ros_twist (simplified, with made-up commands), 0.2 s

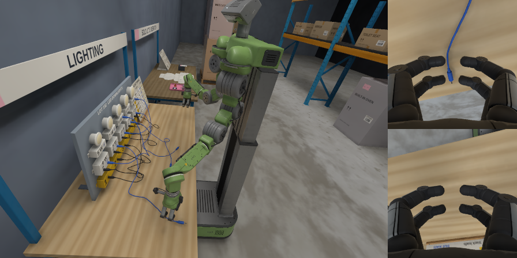R 272 -484 919, 0 0 -100, 18 98 0, 22, tips 18 -19 131, 18 19 131, -18 19 131, -18 -20 131. L 311 499 833, 0 -1 -100, -32 -95 1, 22, tips 19 19 131, 18 -19 131, -18 -19 131, -18 19 131. Base. Camera 289 1011 1636, -6 -84 -54, -100 1 10

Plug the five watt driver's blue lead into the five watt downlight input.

right_twist: {linear: {x: 0.000, y: 0.000, z: 0.000}, angular: {x: 0.00, y: 0.00, z: 0.00}}
right_gripper: {position: 0.022}
right_thumb: {thumb_x: 0.000, thumb_y: 0.000, thumb_z: 0.000}
right_index: {index_x: 0.000, index_y: 0.000, index_z: 0.000}
right_middle: {middle_x: 0.000, middle_y: 0.000, middle_z: 0.000}
right_ring: {ring_x: 0.000, ring_y: 0.000, ring_z: 0.000}
left_twist: {linear: {x: -0.076, y: 0.057, z: -0.064}, angular: {x: 0.01, y: -0.01, z: 0.58}}
left_gripper: {position: 0.022}
left_thumb: {thumb_x: 0.000, thumb_y: 0.000, thumb_z: 0.000}
left_index: {index_x: 0.000, index_y: 0.000, index_z: 0.000}
left_middle: {middle_x: 0.000, middle_y: 0.000, middle_z: 0.000}
left_ring: {ring_x: 0.000, ring_y: 0.000, ring_z: 0.000}
cmd_vel: {linear: {x: 0.000, y: 0.000}, angular: {z: 0.00}}
